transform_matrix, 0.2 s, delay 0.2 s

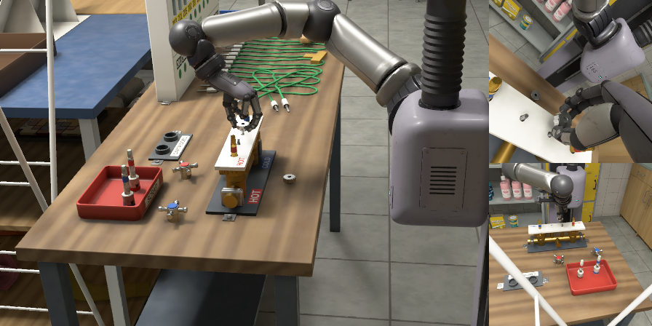R 415 -132 939, -1 0 -100, -98 22 1, 19, tips 12 23 104, 20 54 105, 5 55 106, -9 36 47. Base. Camera 168 1147 1495, 17 -88 -44, -99 -16 -6
matrix: -0.215 -0.976 -0.014 0.415 -0.977 0.215 0.000 -0.132 0.003 0.014 -1.000 0.939; gripper: 0.019; thumb: 0.012 0.023 0.104; index: 0.020 0.054 0.105; middle: 0.005 0.055 0.106; ring: -0.009 0.036 0.047
base: 0.000 0.000 0.000

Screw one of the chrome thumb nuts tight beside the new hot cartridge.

matrix: -0.088 -0.996 -0.006 0.425 -0.996 0.088 0.002 -0.122 -0.001 0.006 -1.000 0.928; gripper: 0.004; thumb: 0.014 0.037 0.100; index: 0.019 0.048 0.104; middle: 0.005 0.049 0.103; ring: -0.009 0.035 0.047
